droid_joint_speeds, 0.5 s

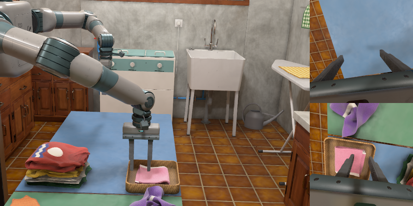R joints 87 43 -118 85 -90 60 -47, 642 -331 862, 0 0 -100, -100 -1 0, 50. L joints 88 67 -106 133 -103 78 66, 423 334 971, 0 0 -100, -2 -100 0, 126. Torso joints 810. Base. Camera 689 -1511 1476, 0 96 -30, 100 1 3

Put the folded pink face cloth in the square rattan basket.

[-0.01, 0.00, 0.00, 0.01, -0.02, -0.01, 0.21, 0.61, 0.00, 0.00, 0.00, 0.00, 0.00, 0.00, 0.00, 0.02, 0.000, 0.000, 0.000, 0.000]
